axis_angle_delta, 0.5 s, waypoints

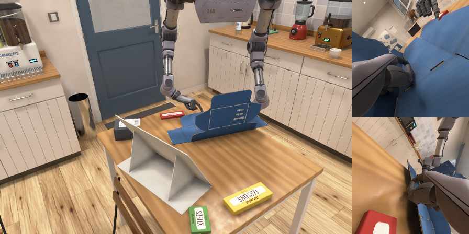R 31 -155 29, 35 28 -89, -1 95 30, 0, tips 32 78 95, 26 107 122, 5 40 64, -11 37 59, -27 36 55. L 160 89 -10, 24 -23 -94, -33 89 -30, 0, tips 33 -78 94, 27 -112 121, 5 -40 64, -11 -38 59, -27 -36 55. Base. Camera 1379 -161 810, -86 -6 -51, -5 100 -4

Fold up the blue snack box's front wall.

right position: 6.4 2.2 3.2; rotation: -0.12 0.99 0.04 13.9; thumb: 0.0 0.0 0.0; index: 0.1 0.8 -0.2; middle: 0.0 0.0 0.0; ring: 0.0 0.0 0.0; little: 0.0 0.0 0.0
left position: -0.4 0.3 -1.0; rotation: 0.96 0.24 -0.16 3.1; thumb: 0.0 0.0 0.0; index: -0.3 2.6 0.5; middle: 0.0 0.1 0.0; ring: 0.0 0.0 0.0; little: 0.0 0.0 0.0
base: 0.0 0.0 0.0
